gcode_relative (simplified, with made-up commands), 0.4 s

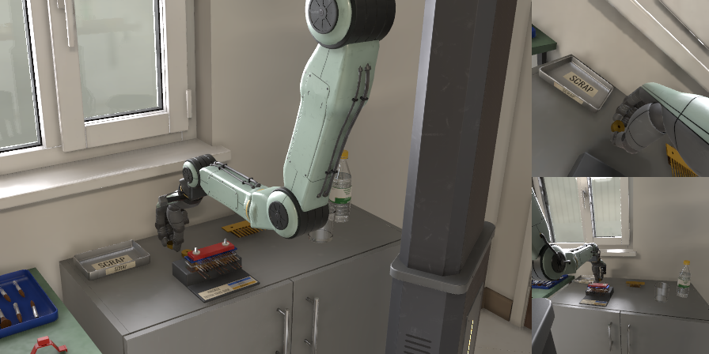R 609 -216 860, -1 0 -100, 89 -45 -1, 20, tips 19 36 149, 31 76 150, 8 75 150, -13 52 67. Base. Camera -319 1050 1653, 43 -83 -36, -88 -47 2

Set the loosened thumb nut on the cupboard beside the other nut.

G91 G1 X6.0 Y-3.1 Z-33.7 A0.0 B0.0 C0.0 S5.5
